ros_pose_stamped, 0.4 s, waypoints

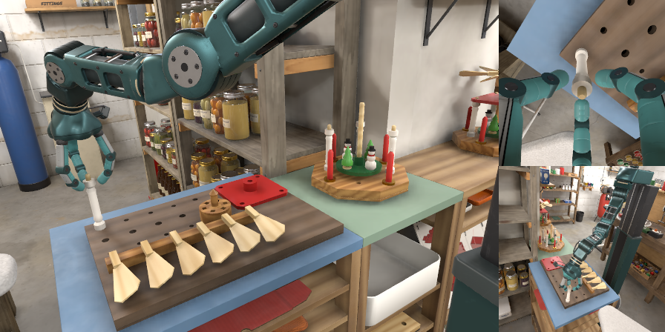R 542 410 940, 0 -1 -100, -92 -39 0, 34, tips 0 -25 153, 22 13 153, -22 13 153. Base. Camera -216 317 1213, 88 -30 -36, -35 -94 -6
pose: {position: {x: 0.5415, y: 0.4097, z: 0.9402}, orientation: {x: 0.832, y: -0.555, z: 0.000, w: 0.003}}
gripper: {position: 0.0338}
thumb: {thumb_x: 0.0000, thumb_y: -0.0252, thumb_z: 0.1525}
index: {index_x: 0.0221, index_y: 0.0127, index_z: 0.1526}
middle: {middle_x: -0.0217, middle_y: 0.0125, middle_z: 0.1526}
base: {forward: 0.0000, left: 0.0000, turn_left: 0.000}

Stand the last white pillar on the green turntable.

pose: {position: {x: 0.5423, y: 0.4088, z: 0.9172}, orientation: {x: 0.832, y: -0.555, z: 0.001, w: 0.001}}
gripper: {position: 0.0340}
thumb: {thumb_x: 0.0000, thumb_y: -0.0254, thumb_z: 0.1526}
index: {index_x: 0.0224, index_y: 0.0124, index_z: 0.1526}
middle: {middle_x: -0.0219, middle_y: 0.0130, middle_z: 0.1527}
